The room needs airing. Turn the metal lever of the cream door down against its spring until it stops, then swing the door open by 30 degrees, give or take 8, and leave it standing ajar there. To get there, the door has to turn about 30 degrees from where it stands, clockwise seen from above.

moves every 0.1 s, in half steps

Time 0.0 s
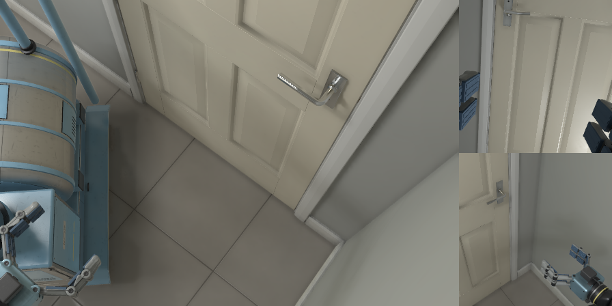C570 R440721296565507576425489565120

R499498502500500500460
R508500508496500501460
R520504516492498500460
R535508529486496501460
R550510538480496503470
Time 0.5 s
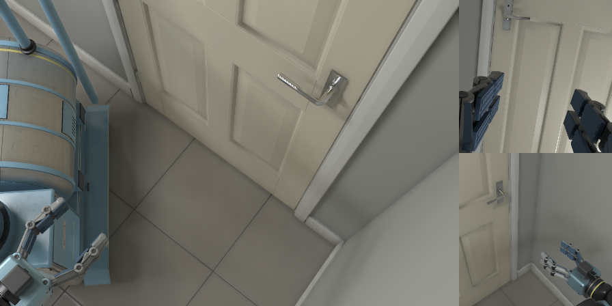C570 R445722300563512576424493564080

R565514551474496502500
R579518558467494501500
R587520564465490500500
R591520567463488498500
R591520567465488498500
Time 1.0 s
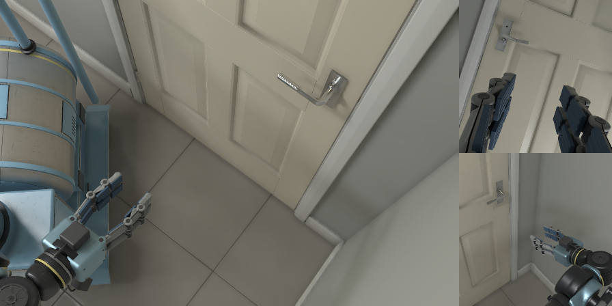C570 R465727314557534575419510558055

R590522568465486498500
R590524568464486496500
R590522568466484494500
R590522568468482493500
R591524567468480493500
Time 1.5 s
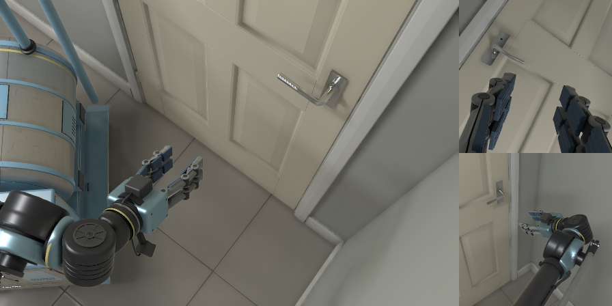C570 R485732328550551570413526542055

R590524570469478491500
R590524570471476488500
R588526570470474486500
R588526570472472486500
R586526570476468483500
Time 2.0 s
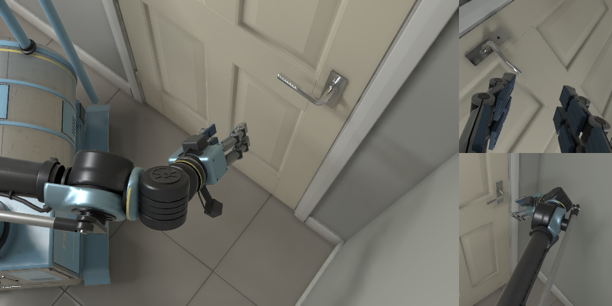C570 R509739346540566564411543511055

R588528570477466481500
R587530572478462476500
R585530573479460472500
R578532572484454465500
R574534573486450458500
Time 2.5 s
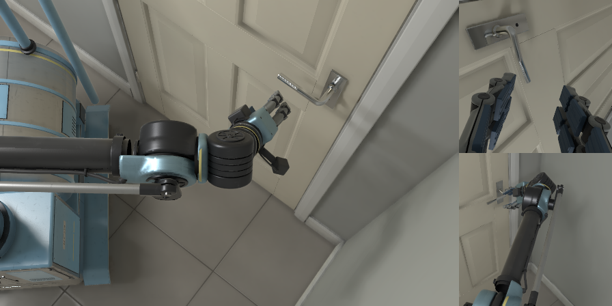C570 R530747364533568565427562472055

R562534566490450457500
R545528553493456461500
R525520535495466468500
R514514524497474476500
R505508513499484486500
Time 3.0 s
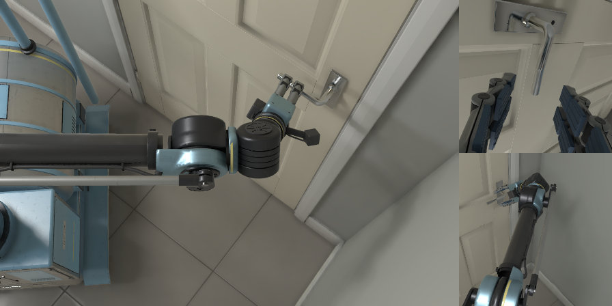C570 R539753374529564571459576449055

R504504507
hold
R500500502500500500500
hold
hold
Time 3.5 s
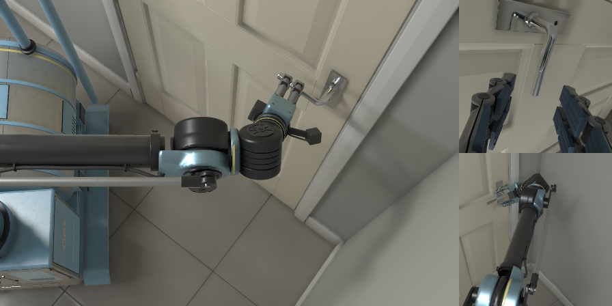C570 R539754374529563572461577449055

hold
hold
R499498504
hold
hold
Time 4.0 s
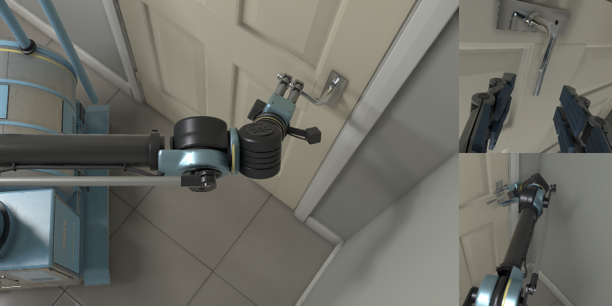C570 R539753374529563572461576449055

hold
R503512514
R508526527
R516542543
R518552553
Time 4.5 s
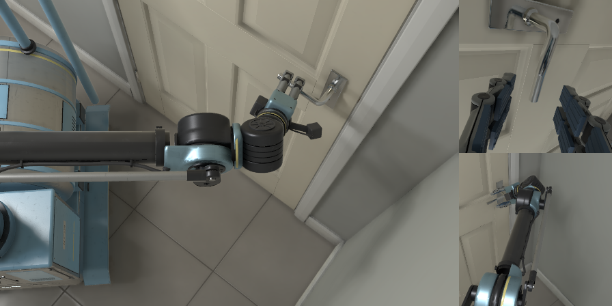C570 R541759380529563572461577449055

R520552553
R517542547
R512530536
R508522527
R506512515
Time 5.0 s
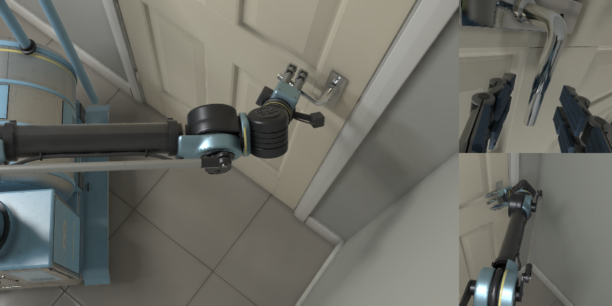C570 R544768389529563572461577449055

hold
hold
R499498502500500500460
R499498502500500500460
R500498502500500500460
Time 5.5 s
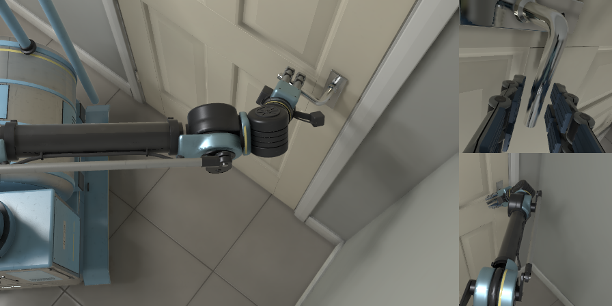C570 R544768389529563572461577449020

R500500502500500500467
R500500502
hold
hold
hold
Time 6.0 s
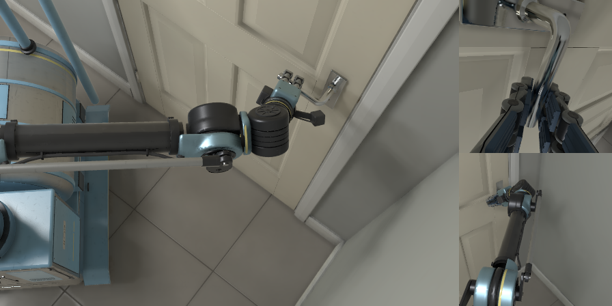C570 R544768389529563572462576448015

R500508502496502493500
R502516501491502486500
R504524499482502475500
R506530499478502468500
R507532496475502465500
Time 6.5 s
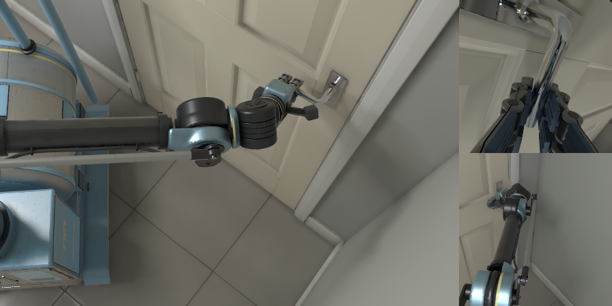C570 R545773389540566564475574438015

R509532494475504465500
R511532493475504465500
R512530491475504465500
R514528491478504468500
R514524491481504470500
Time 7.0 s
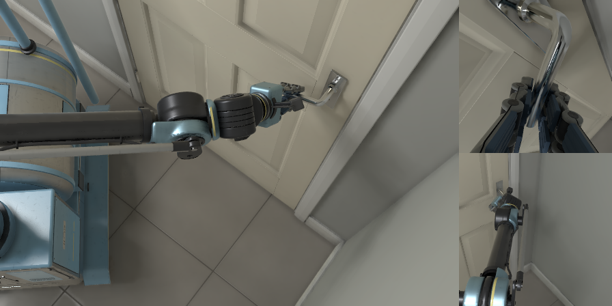C570 R547779387558565549495563423015

R516522490484504473500
R514518491486504476500
R515514493489502480500
R513512493492502483500
hold
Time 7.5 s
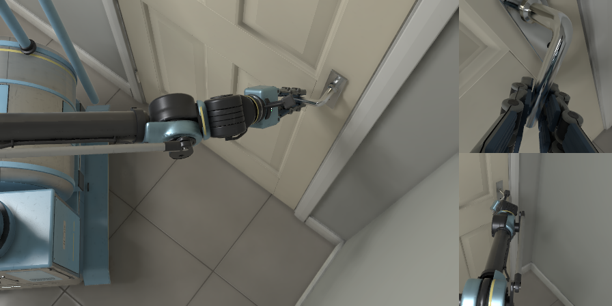C570 R548782386566560545504557418015

hold
hold
R508510490492506494500
R502510483492508494500
R491512471492510494500
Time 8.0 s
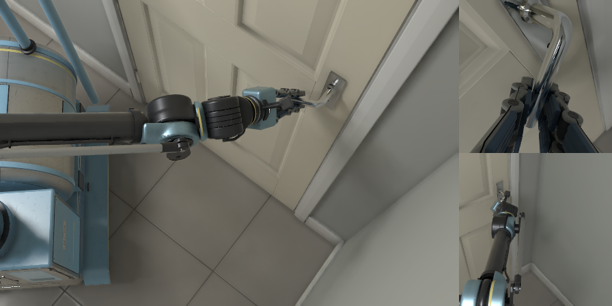C570 R547782385567560544503557418015

R483510461492512494500
R470510451495514495500
R461508445496516499500
R450504444501516506500
R440498444509516514500
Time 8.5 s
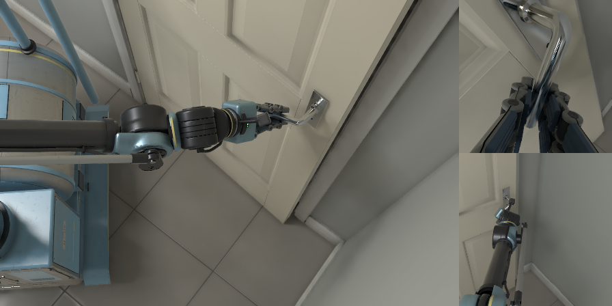C570 R535781375571560537494558418015

R430490446519516522500
R427484449525516527500
R425482452527516529500
R426480454529516528500
R424480454529516528500
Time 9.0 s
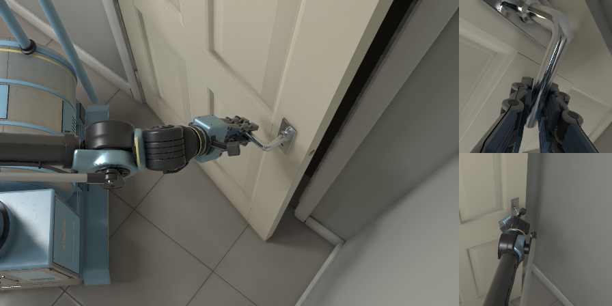C570 R516776364564565541471570435015

R424480454531516526500
R422480456530516524500
R422480456530516522500
R425484458525516521500
R427488461522516515500
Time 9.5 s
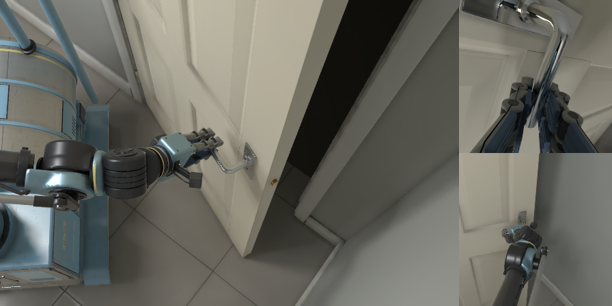C570 R498771355559565548453576456015

R430492465517514512500
R433496466512514509500
R440500471510512506500
R447502473507512504500
R456502479505510505500
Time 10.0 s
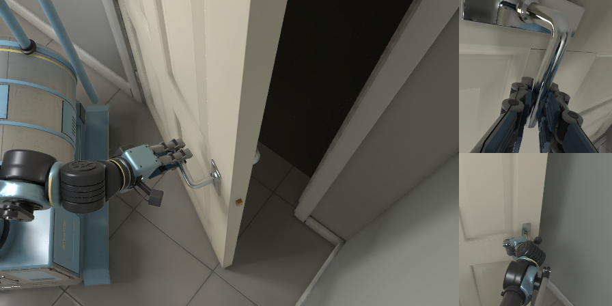C570 R480769348562563547444577469015

R465502481505508505500
R476502487505506505500
R488500491507504504500
R496502493505502505500
hold
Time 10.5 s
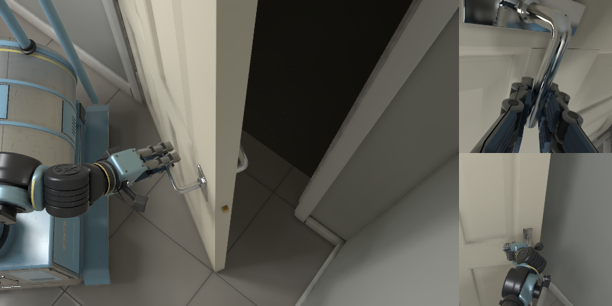C570 R475768346562563547442577473015

hold
R503504495501500504540
R501504494
R500500498
R496496501
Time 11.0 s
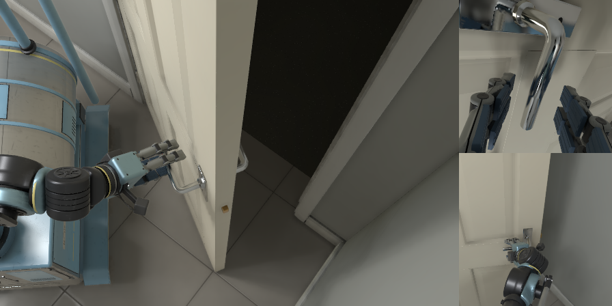C570 R475768345561563547441576474055

R496494501
R491490496
R481480488
R468468479
R459458473
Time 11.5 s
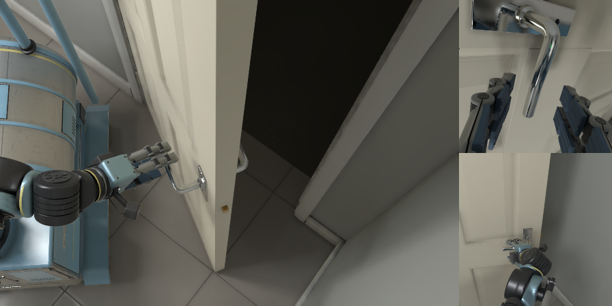C570 R471765342561564547441576474055

R456452469
R458454471
R461460474
R471470480
R478478487
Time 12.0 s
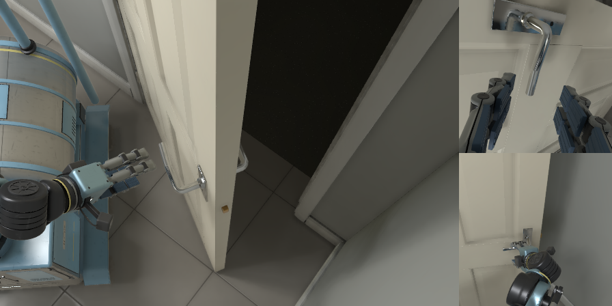C570 R460754334561564547441576474055

R490488494
R496494501
hold
hold
hold
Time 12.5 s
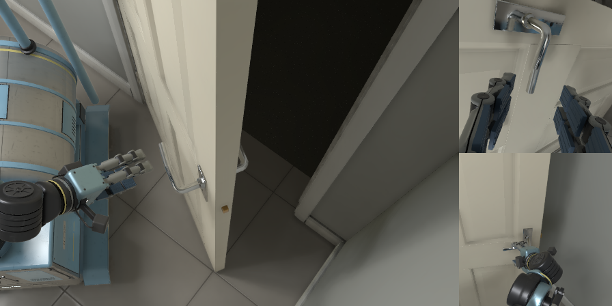C570 R459753333561564547441576474055

hold
R501500504
hold
hold
hold
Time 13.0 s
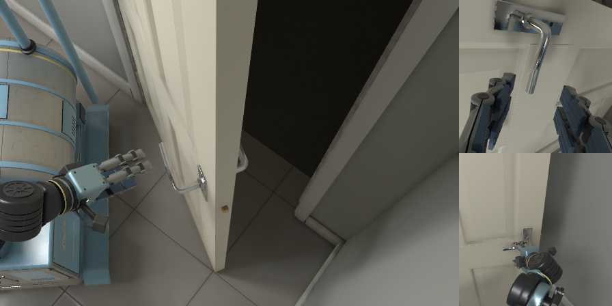C570 R459753333561564547441576474055

hold
hold
hold
hold
hold
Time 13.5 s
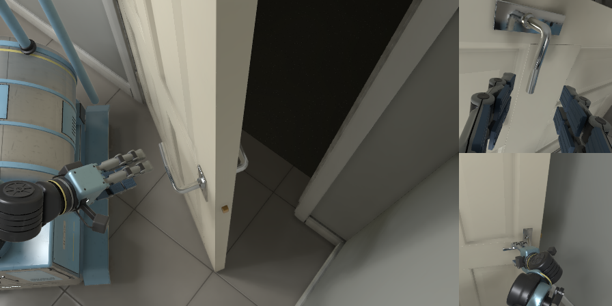C570 R459753333561564547441576474055

hold
hold
R501500504
hold
hold
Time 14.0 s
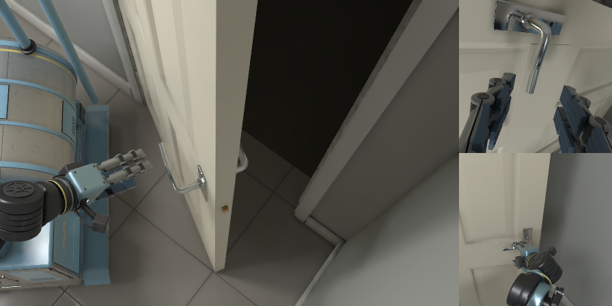C570 R459753333561564547441576474055

done
